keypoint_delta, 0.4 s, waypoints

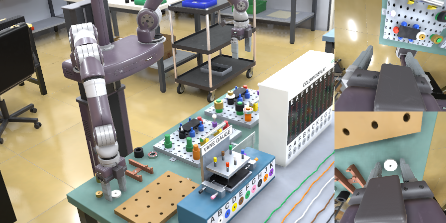R -261 879 1150, 0 100 0, -67 0 -74, 54. L 281 676 1855, 0 100 0, -67 0 -74, 94. Base. Camera 892, -4 46 89, 100 10 0

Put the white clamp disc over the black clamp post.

R500500500486500484514500515 L500500500 B500500500
